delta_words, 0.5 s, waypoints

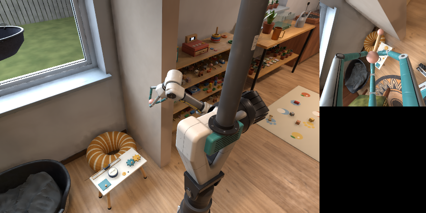R -44 773 1006, -41 82 41, 51 58 -64, 34, tips 0 -24 199, 21 12 199, -20 12 199. Base. Camera 1726, 0 63 78, 100 0 0

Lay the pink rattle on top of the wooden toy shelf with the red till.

R down 1 away 1 tipaway 0 close 15t500509498i487492496m512492496 B420436496
